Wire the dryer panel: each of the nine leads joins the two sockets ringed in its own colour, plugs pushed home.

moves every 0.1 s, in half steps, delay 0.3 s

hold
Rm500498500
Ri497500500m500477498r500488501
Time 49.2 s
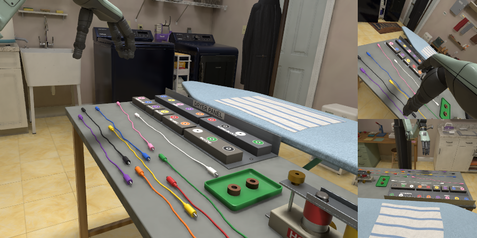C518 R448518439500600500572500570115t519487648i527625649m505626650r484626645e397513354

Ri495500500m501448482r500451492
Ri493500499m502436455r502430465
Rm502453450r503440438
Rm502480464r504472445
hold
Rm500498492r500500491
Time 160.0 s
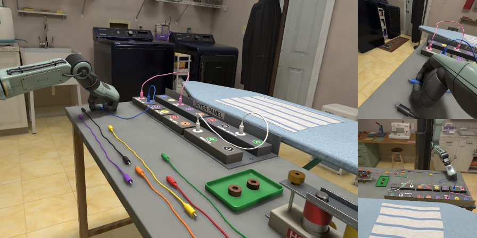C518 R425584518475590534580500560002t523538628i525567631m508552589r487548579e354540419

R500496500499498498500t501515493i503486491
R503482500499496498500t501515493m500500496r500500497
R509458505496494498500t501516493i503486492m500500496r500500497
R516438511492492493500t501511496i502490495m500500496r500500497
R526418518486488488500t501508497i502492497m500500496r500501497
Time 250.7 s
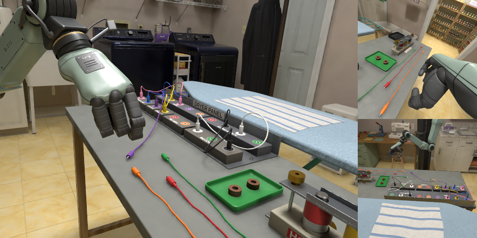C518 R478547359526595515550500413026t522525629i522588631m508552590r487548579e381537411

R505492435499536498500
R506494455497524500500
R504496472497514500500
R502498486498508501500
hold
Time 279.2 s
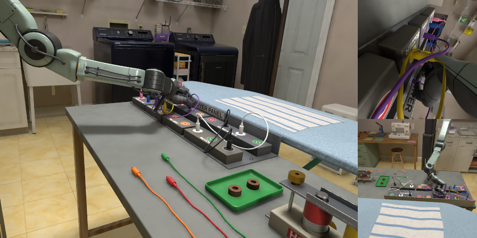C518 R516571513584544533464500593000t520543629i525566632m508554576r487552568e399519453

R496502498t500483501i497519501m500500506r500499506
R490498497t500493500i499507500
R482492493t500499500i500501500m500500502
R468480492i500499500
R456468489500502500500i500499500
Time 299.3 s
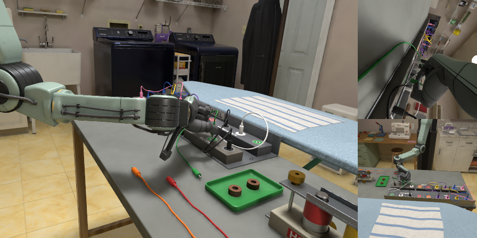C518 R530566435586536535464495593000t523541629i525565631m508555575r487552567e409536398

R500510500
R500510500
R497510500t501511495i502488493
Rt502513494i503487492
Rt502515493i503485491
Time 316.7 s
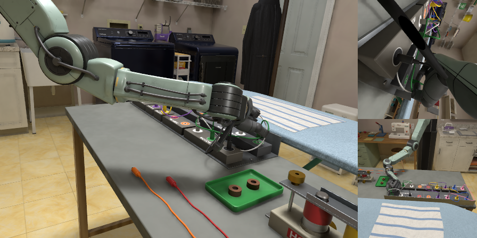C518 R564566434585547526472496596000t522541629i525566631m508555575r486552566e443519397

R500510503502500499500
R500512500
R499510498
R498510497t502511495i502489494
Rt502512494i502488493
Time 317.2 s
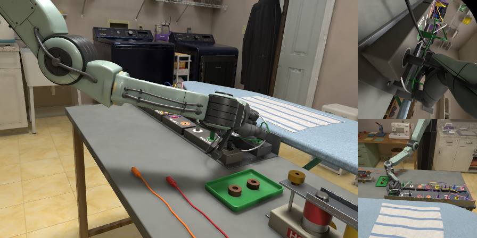C518 R564569434587541527472496596000t521541629i525565631m508554576r486552567e442519397

Rt503514494i503486492
R500508500t503516492i503484490
Rt503518491i504483489
Rt504519490i504481488
Rt505527483i505474480
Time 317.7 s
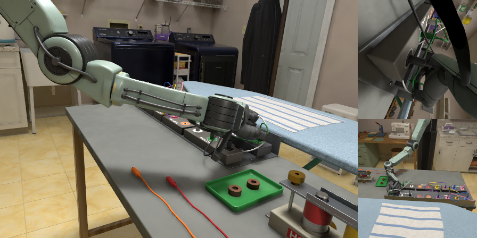C518 R564569434587541527472496596000t521541629i525566631m508554576r486552567e443519397

R500506497t506529482i507473479
R499508498
R499510498
R499514498i507472478
R499520498
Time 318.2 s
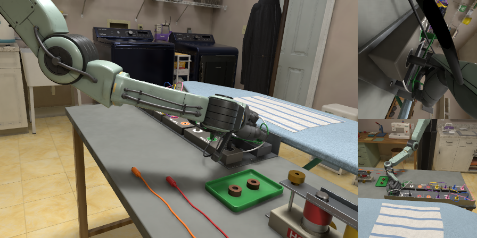C518 R564569434587541527472496596000t521542629i525566632m508554576r486552567e443519397

R499526498
R499528498
R499528498
R499534498
R499536498
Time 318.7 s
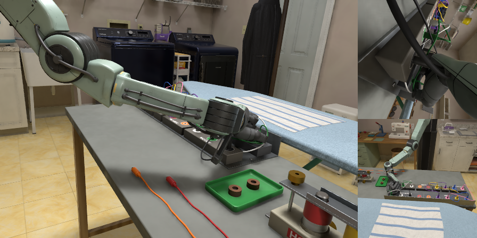C518 R564571434587541527472496596000t521543629i525566632m508554576r486552567e444518396

hold
hold
R499518498
R499504498
R499498498
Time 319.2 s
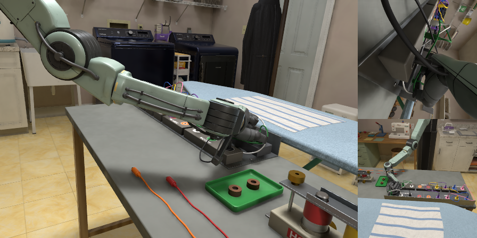C518 R564571434587541527472496596000t520543628i524567632m508554576r486552567e445516396

R499494498
hold
R498496501t506529481i507471477
hold
hold
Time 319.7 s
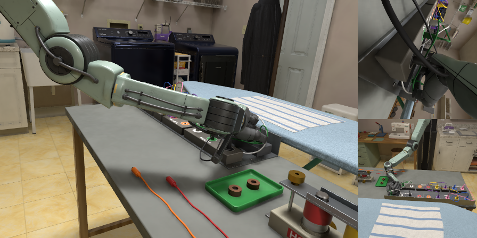C518 R564571434586542527472496596000t521543629i525566632m508554576r486552567e443518396

R499500498t505526485i506475481m500500501r500499501
R499504498t503511494i502492491m500499506r501498505
Rt502491499i499513497m500501509r501497508
Rt501483500i497521498m500499511r500500508
R498504501t501481502i497523500r500499507
R498502501t500482502i498512501m500499505r500499505
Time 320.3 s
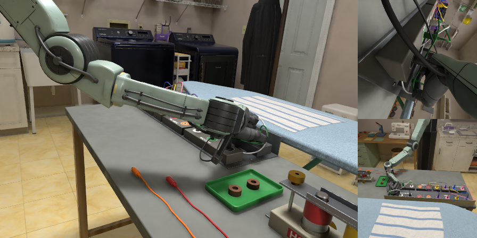C518 R564571434587542527472496596000t521543629i524566632m508553578r486551569e443518396

R492500499t501489500i500503501
R484494495t500492499
R470484490t500496499i500499500
R459470486500502500500t500499500
R457460483499506506500t502502500
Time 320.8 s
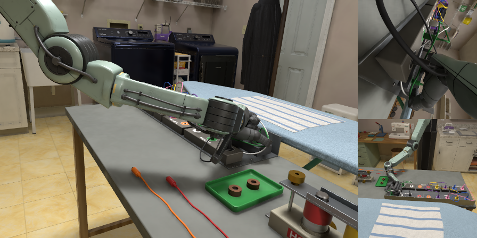C518 R563571433587542527472496596030t522521629i522589630m508552590r487549580e442519396

R460450478497508510500t502503500
R466448479497512512500t500504500
R468448475496516521500t499505500
R468448469495522526500
R467452460496528534500
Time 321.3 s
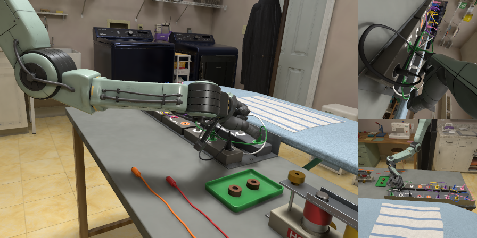C518 R553562429586546523476497597031t524520628i522588630m508552590r487549580e429528396

R464460454498532540500t499501500
R464466450499536544500
R462474444502540549500
R457482437508542552500
R449490428514548557500
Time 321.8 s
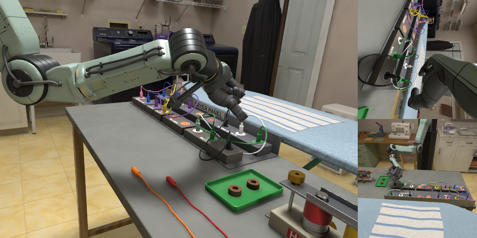C518 R543550419573568503499497600027t523525628i522588630m508552590r487549580e423531397

R446500420519552561500
R444516417527552560500
R442532418531552557500
R444552422535550551500
R446566428536546546500
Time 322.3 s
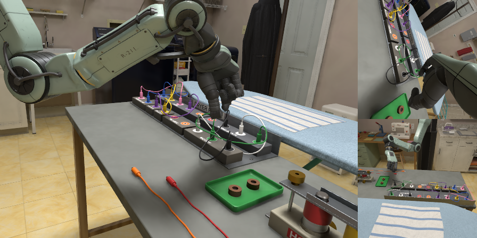C518 R526547398523597491547497588026t522525629i522588630m508552590r487549580e427528390

R454576437533538535500
R464578450530530525500
R473570465522522518500
R480558475514516512500
R488540484508510507500
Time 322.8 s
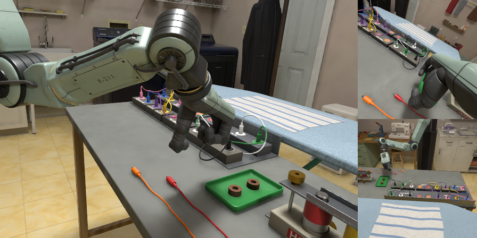C518 R511562381485597520578499562026t522525629i522588630m508552590r487549580e423528382

R491524492505506504500
R496512495
hold
hold
hold
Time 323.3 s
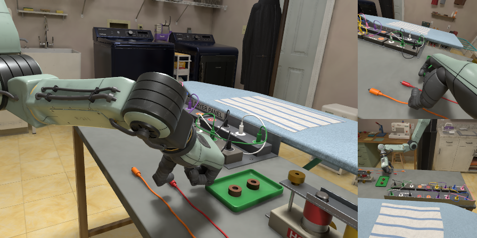C518 R505576375478590537586500550026t522525629i522588630m508552590r487549580e420529378

hold
R495508509t500503500i500497500
R489518519t500505500i500495500
R485528527
R485534529t500503500i500495500
R488532520t500502500i500495500
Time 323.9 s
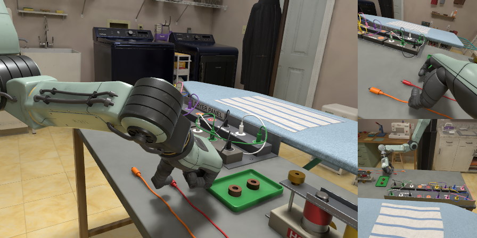C518 R505577376478591536586500551024t522526629i522586630m508552590r487549580e419530379

R495522509i500495500
R498512504t500502500i500495500
Rt500503500i501495500
Rt500504501i501495501
Rt500504501i501496501
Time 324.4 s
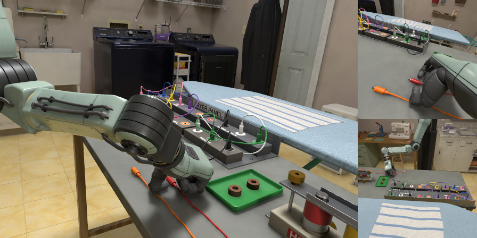C518 R502584381479591536586500551015t522531628i523578630m508552590r487549580e415532383

Rt499504501i500496501
Rt499504500i500495500
Rt499504500i500495500
Rt499504500i500495500
R498508501t499504501i500495501
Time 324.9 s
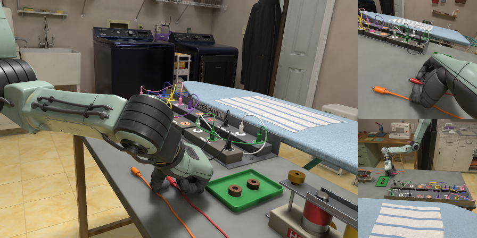C518 R502584381479591536586500551009t523534628i524572631m508552590r487549580e415532383

Rt499504501
Rt499499501i500499500
Rt500503498i501496497m500500498r500500498
R498508501t500508496i502492494m500499496r500500496
R495498504t501514494i503487492
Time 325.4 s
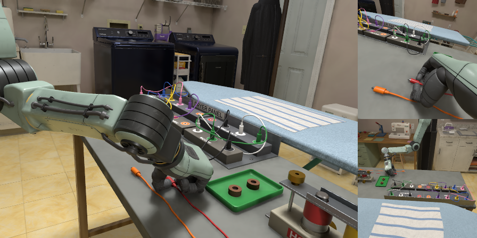C518 R502584381479591536586500551002t523539629i525566631m508552590r487549580e415532383

R495484509500496500500t501515494i503486492m500500496r500500496
R487468525500492497500i503486493m500500496r500500497
R474456545500490497500t501510496i502490495m500500496r500500497
R457452569498488497500t501508497i502492496m500500496r500501497
R448452586498484497500t501510496i502491495m500500496r500501497
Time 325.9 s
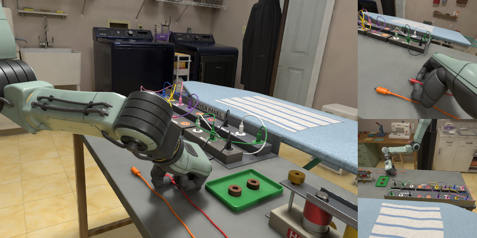C518 R501582383478591536585500552000t523540628i525565630m508552585r487549575e414533383

R441456597498484497500t501512495i502489494m500500496r500501497
R438460603496484495500t502514494i502488493m500500497r500501497
R435466606498482494500t502515493i502486492m500501497r500501497
R434470607498482494500t502517491i503485490r500501498
R433474610498482494500m500502499r500501499
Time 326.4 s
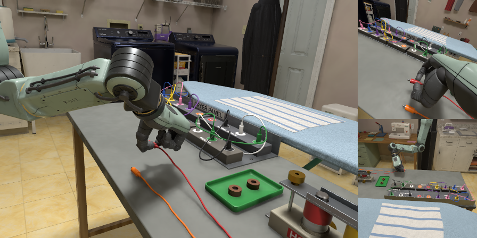C518 R488569404478593530578499563000t523540628i526565630m508552578r487550570e403537393

R435478609497480492500m500501499
R435482609498480491500t502516492
R435486609498480491500
R440488605497480490500
R443490600499480488500
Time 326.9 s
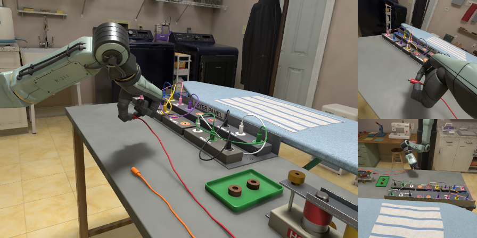C518 R470562433481596521566497575000t523540628i526565631m508554576r487551568e387540401

R448494596499478488500
R452496595499478488500
R456496597499476486500
R460496602499472483500
R470498602498466478500
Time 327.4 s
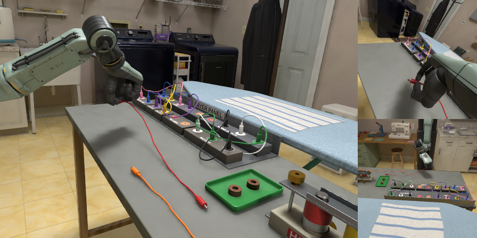C518 R455559460487598514549494587000t523540628i526565631m508554575r487551568e376540401

R504500593500456470500
R543498578503448462500
R577498544507450459500
R600500508509458455500
R606500486512468453500
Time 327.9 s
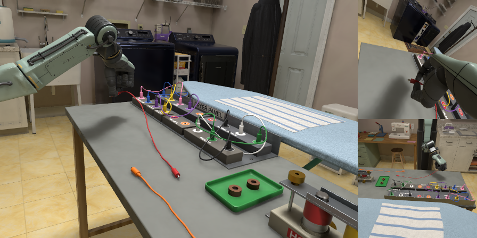C518 R450559486506599510515490598000t523540628i526565631m508554575r487551568e382540404

R600498478515476451500
R588500477515482448500
R578502477517486447500t503517491
R567504481518490448500
R556508484519494453500
